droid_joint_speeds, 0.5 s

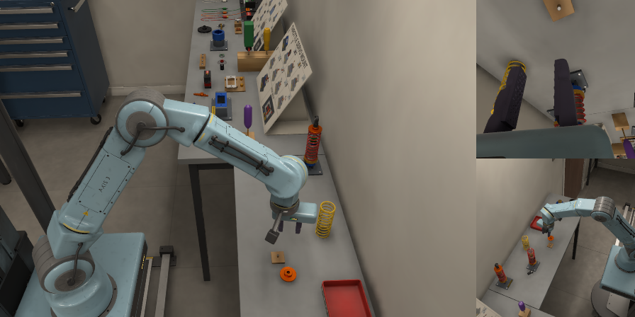R joints -31 33 -31 96 7 64 -106, 581 98 128, 4 6 -100, -98 20 -3, 32. Torso joints 488. Camera 461 -516 918, 1 74 -67, 100 -2 -1

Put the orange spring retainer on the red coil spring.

[0.25, 0.15, 0.11, 0.14, 0.05, -0.29, -0.28, 0.56, 0.000]
